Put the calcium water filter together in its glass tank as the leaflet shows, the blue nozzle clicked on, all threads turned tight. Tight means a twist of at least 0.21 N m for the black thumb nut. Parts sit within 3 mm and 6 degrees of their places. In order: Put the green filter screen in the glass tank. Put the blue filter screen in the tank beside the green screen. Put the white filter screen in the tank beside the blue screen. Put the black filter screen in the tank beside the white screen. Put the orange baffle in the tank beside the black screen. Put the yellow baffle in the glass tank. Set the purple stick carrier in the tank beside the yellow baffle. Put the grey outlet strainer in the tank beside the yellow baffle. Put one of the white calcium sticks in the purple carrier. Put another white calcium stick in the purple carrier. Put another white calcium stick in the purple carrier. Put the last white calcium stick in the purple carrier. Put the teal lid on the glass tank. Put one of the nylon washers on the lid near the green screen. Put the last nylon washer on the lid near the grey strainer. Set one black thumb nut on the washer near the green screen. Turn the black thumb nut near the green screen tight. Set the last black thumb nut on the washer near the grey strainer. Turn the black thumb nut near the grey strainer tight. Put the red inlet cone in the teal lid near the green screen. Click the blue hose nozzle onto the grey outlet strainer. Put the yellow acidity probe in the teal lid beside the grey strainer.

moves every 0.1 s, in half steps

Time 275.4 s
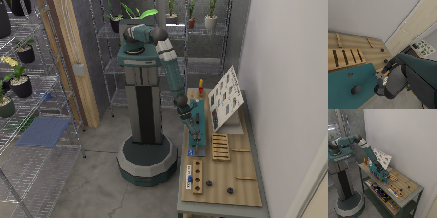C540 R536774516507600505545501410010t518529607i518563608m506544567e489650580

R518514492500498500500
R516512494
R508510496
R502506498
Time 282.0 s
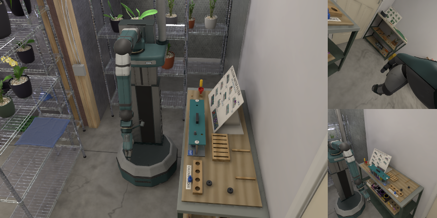C540 R444789499500600498496498400028t515517624i515576625m506543574e443657566

R484502498
hold
hold
hold
B506500500
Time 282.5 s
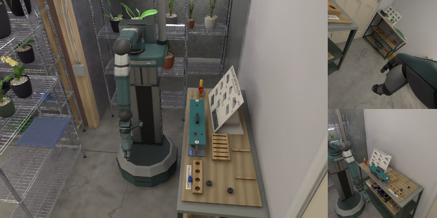C540 R444789499500600498497498400028t515517624i515576625m506543574e442657566

B517500500
R500502498 B530500500
R500506494500500500500 B541500500
B550500500
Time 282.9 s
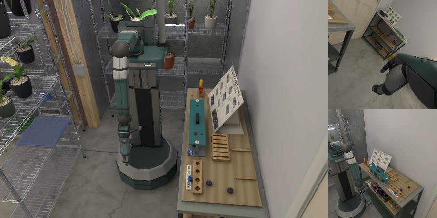C540 R443789488500600497497497400028t515517624i515576625m506543574e441657555

R500500500 B558500500
B563500500
B567500500
B568500500
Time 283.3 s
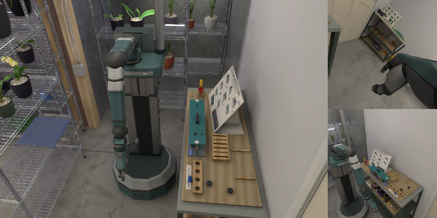C540 R441789466500600497497497400028t515517624i515576625m506543574e439657529

B567500500
R500500500 B563500499
B557500499
B549500500
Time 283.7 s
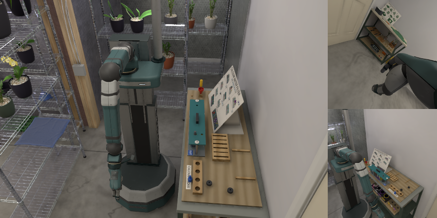C540 R438789436500600498496498400028t515517624i515576625m506543574e436657503

B540500500
B528500500
B516500500
B505500502
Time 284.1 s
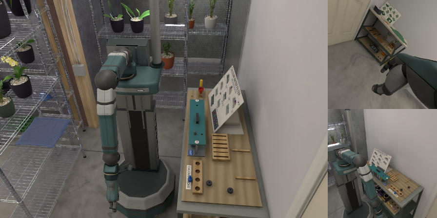C540 R436790423500600498496498400028t515517624i515576625m506543574e435657490

B500500510
B499500522
R502500500 B500500535
B500500546
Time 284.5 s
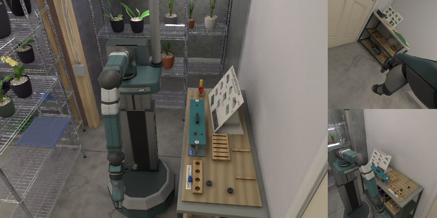C540 R446789423500600497502497400028t515517624i515576625m506543574e441657490

R502500500 B500500556
B500500565
B500500571
R502500500 B500500576
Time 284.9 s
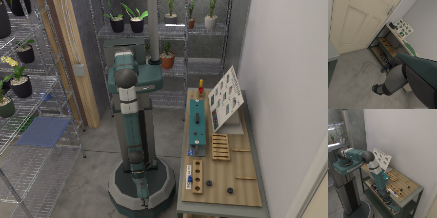C540 R476789427500600498520497402028t515517624i515576625m506543574e458657492

B500500580
B500500582
B500500581
B500500578
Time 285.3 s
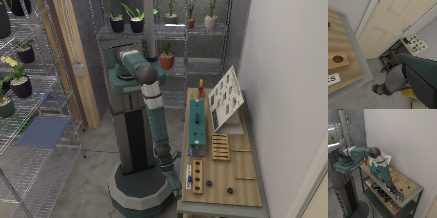C540 R512789440501600498542497409028t515517624i515576625m506543574e480657499

B500500573
B500500566
B500500558
R498500500 B500500548
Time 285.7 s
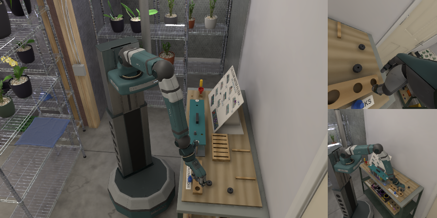C540 R540789457501600498559497419028t515517624i515576625m506543574e497657508

B500500538
B500500526
R500500498 B500500513
R498500498
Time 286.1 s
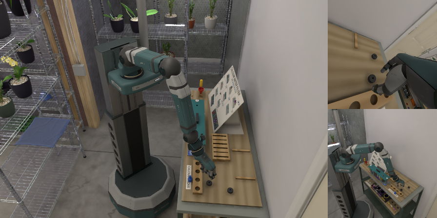C540 R550789465502600498566497425028t515517624i515576625m506543574e504657513

hold
hold
hold
R500510500
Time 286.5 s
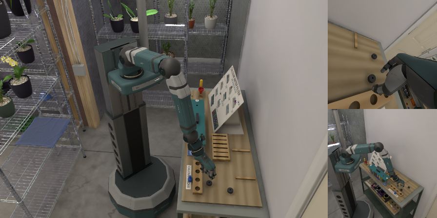C540 R550789465502600498565497424028t515517624i515576625m506543574e503657513

R500520498
R502524498
R502522500
hold
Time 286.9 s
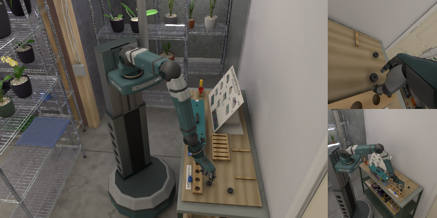C540 R550794465501600498565498424028t515517624i515576625m506543574e504661513

R500504500
hold
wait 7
R502500500
hold
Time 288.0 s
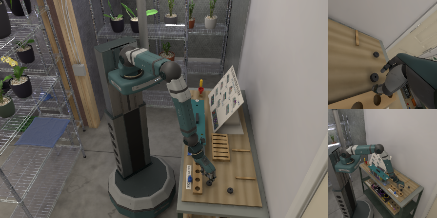C540 R550794465502600498565497424028t515517624i515576625m506543574e504662513

hold
hold
R506510494
R512522486
R514526486
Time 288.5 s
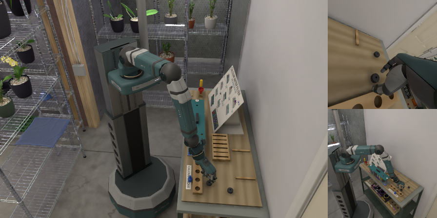C540 R552796464502600498566498424028t515517624i515576625m506543574e504665512

R510522490
R504520496
R500522500
R502520498
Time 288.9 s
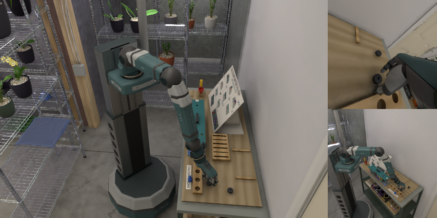C540 R553801462502600498566498425028t515517624i515576625m506543574e505670512

R500516500
R500508500
hold
hold
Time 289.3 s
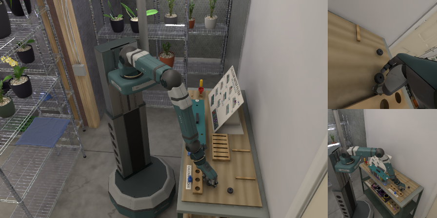C540 R553803462502600498566497425028t515517624i515576625m506543574e505672512

Rt500506500i500495500
hold
Ri500495500
Rt500505500i500495500
Rt500504500i500495500
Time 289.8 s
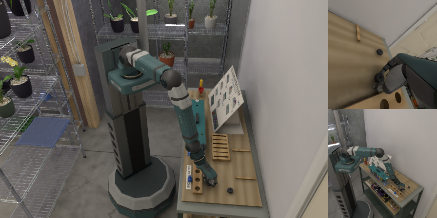C540 R553803462502600498566497425019t515523624i515571625m506543574e505672512

Rt500504500i500495500
Rt500504500i500495500
Rt500504500i500495500
Rt500501500i500498500
Rt500505499i500495499m500500499
Rt500508498i501492498m500500497
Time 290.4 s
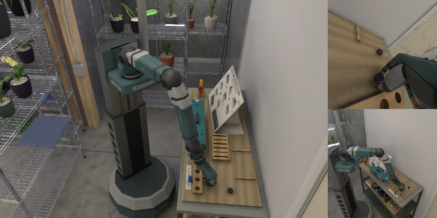C540 R553803462502600498566497425013t515527625i515566626m506543573e505672512

hold
Rt500509498i501491498m500500497
Rm500500497
Rt501509498m500500497
R500496500m500500497
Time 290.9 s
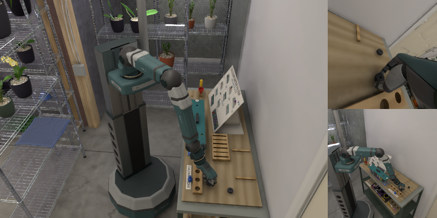C540 R553803462502600498566497425012t515527624i515565626m506544569e505672512

R500482500
R500466500m500500497
R500460500
R500464500
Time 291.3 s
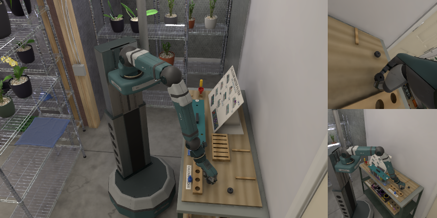C540 R553798462502600498566497425012t515527624i515566626m507544566e505667512

R500458500m500501497
R502446502
R500430520500498500500
R499422542500494500500
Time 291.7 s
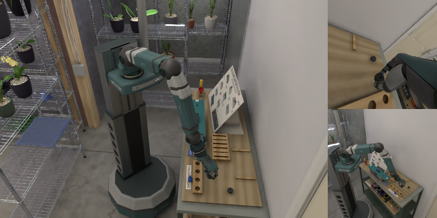C540 R553787464502600498566497425012t515527624i515566626m507545563e504656514

R498438572500490500500
R498464598502488502500
R500482612502484502500
R499486614500484500500
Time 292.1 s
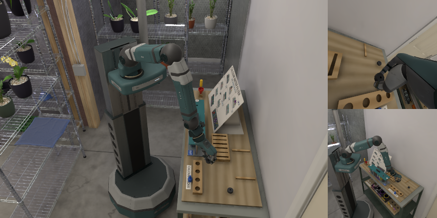C540 R553777482502600498572497431012t515528624i515566626m507545563e506643522

R499486614500482500500
R499484614502482500500
R501484614502480500500
R501486614502480500500
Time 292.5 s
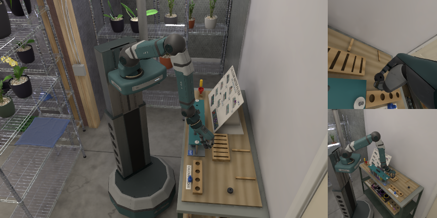C540 R552774502502600498580497439012t515528624i515566626m507545563e510636531

R499486616502478500500
R499484616500476500500
R499484616500476500500
R501484616502474500500
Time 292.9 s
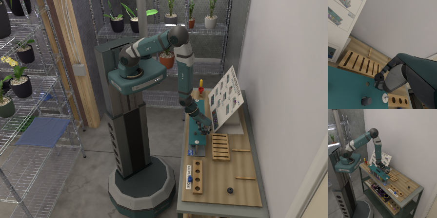C540 R551771529503600498589497455012t515528624i515566626m507545563e514631543

R501486616502474500500
R501486616502472500500
R499486616502472500500
R499484616502470500500
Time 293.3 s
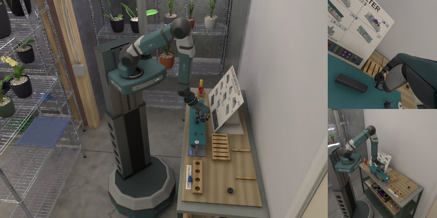C540 R551768549502600499596497471012t515528624i515566626m507545563e517628557

R499484616500470500500
R499484618500468500500
R499484618502468500500
R499484618502468500500
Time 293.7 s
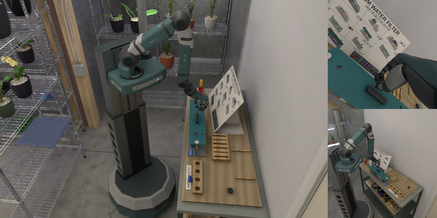C540 R551764575503600499600497496012t515528624i515566626m507545563e517624573

R497484618502468500500
R497488616502470500500
R497500614502470500500
R500516606502472500500
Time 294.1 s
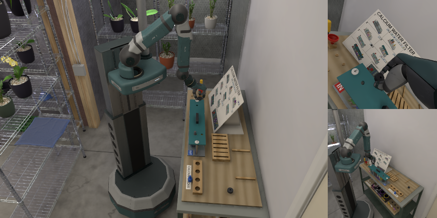C540 R550762596503600500599497515012t515528624i515566626m507545563e515623588

R498536572500482500500
R497546536502492500500
R498534512502498500500
hold
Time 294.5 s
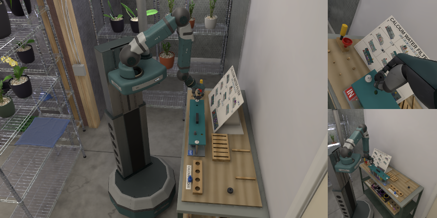C540 R550769608503600501596497526012t515528624i515566626m507545563e519630595

hold
hold
hold
hold
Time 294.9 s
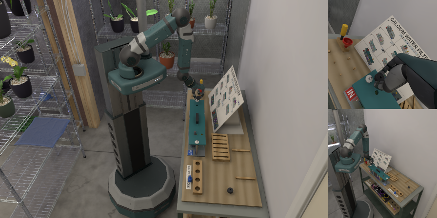C540 R550770608503600501596497526012t515528624i515566626m507545563e519630596

hold
R498502508500498500500
R496506516500496500500
R494506518500494500500
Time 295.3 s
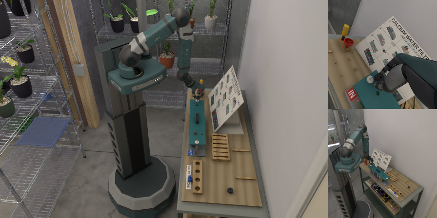C540 R550770609503600501596497527012t515528624i515566626m507545563e519631597

R494506518500494500500
R494506510
R498506504
R500506502
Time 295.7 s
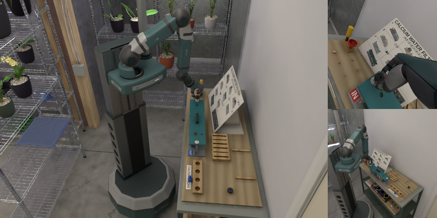C540 R549772612503600501595497530012t515528624i515566626m507545563e519632599

R500506500
R498506500
R500506500
R500504500
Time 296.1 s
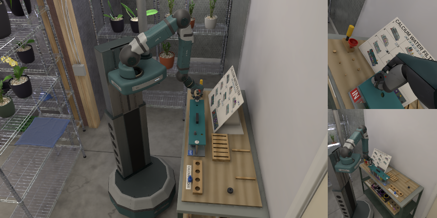C540 R549773612503600501595497530012t515528624i515566626m507545563e520633599

hold
hold
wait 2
R498500500
hold
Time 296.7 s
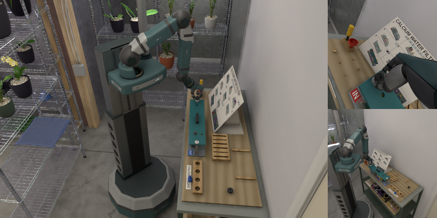C540 R549773612503600501595497530012t515528624i515566626m507545563e520633599

hold
hold
R500506498
R500510498t500506499i501493498
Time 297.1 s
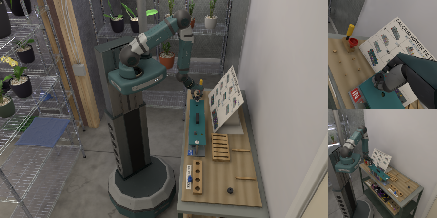C540 R549774612503600501595497530012t515528624i515566626m507545563e520634599

R500508500t500502500i500498500
R498504500t500499500i500501500
Rt500497500i500503500
Rt500495500i500505500
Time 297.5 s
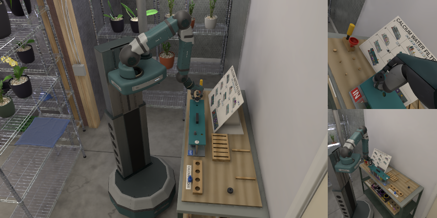C540 R548775612503600501595497530016t515526625i515568626m507545563e521635599

Rt500495500i500505500m500499505
Rt500497500m500500506
Ri500501500m500500506
Rm500500506
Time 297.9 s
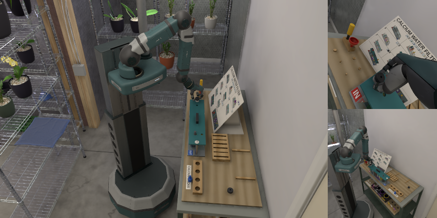C540 R548775612503600501595497530021t515522625i515573626m507544569e521635599

Rm500499505
hold
hold
R512496514500496500500m500500501
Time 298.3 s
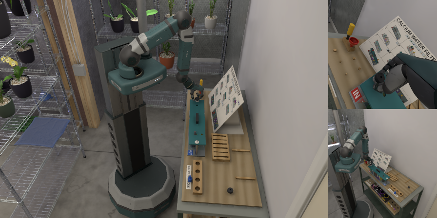C540 R548775612503600501595497530021t515522625i515572626m507543573e521635599

R521494528500494500500
R523494531500494500500
R525496525t501504499i500499499
R530498513500500500500t501508499
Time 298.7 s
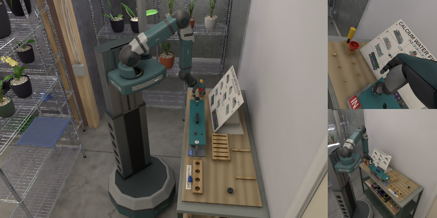C540 R553774618502600501594498533028t517515625i515572626m507543574e520634601

R532500501500502500500t499510499
R530500489500504500500t496512498
R522500480500506500500t492511498
R515500472500506498500t488510498
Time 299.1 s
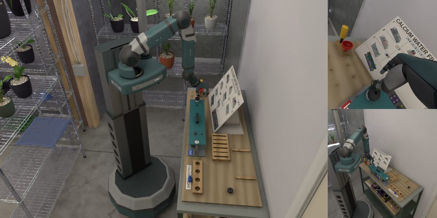C540 R558774615502600501595498530014t521528623i515571625m507543574e520635600

R503500468500506500500t487503499
R487502472500504500500t490498500
R478502480500504500500t494495501
R474500489500500500500t500494501
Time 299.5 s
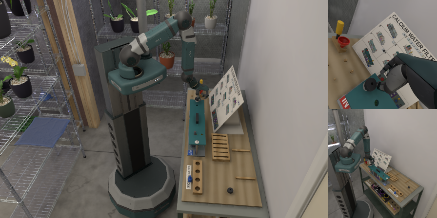C540 R556774610502600501596498526013t509529623i515571625m507543574e521635597

R472500499t504492502
R472500509500494500500t505493502
R478500520500492500500t507493502
R487500528500492500500t509495501
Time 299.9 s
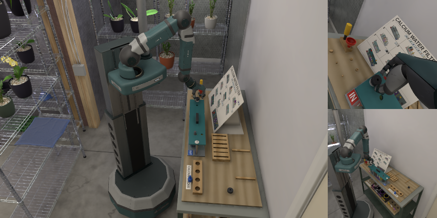C540 R551774612502600500595498530023t510519625i515571625m507543574e520634598

R499500532500494500500t510499500
R511500528500494500500t508503500
R522500522t505505500
R526500511500500500500t501506500
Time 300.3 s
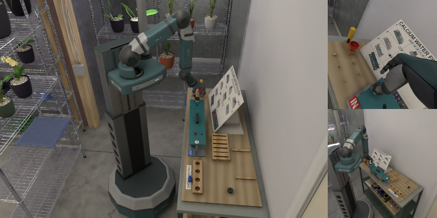C540 R553774617502600500594498534026t520516625i515571625m507543574e520635601

R530500501500504500500t499507499
R528500489500506500500t496506499
R520500480500506500500t494505499
R513500472500506498500t491504499
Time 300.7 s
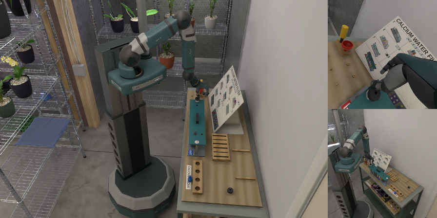C540 R559774615502600501595498530015t523527624i515571625m507543574e520635600

R501500468500506500500t488500500
R487502470500506500500t489496501
R476502477t491493501
R470502487t495491501
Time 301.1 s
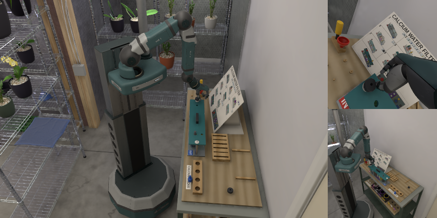C540 R557774610502600501596497526012t512530623i515571625m507543574e521635597

R468502497500498500500t498490501
R470502511500494500500t501490502
R476502521500492500500t504492502
R485500528500492500500t507495501
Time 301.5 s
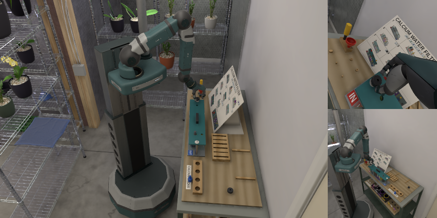C540 R551775613503600501595497530025t508518625i515571625m507543574e521635599

R497500530500494500500t508499501
R511500528500494500500t507502500
R520500520t505505500
R526500513500500500500t505508499
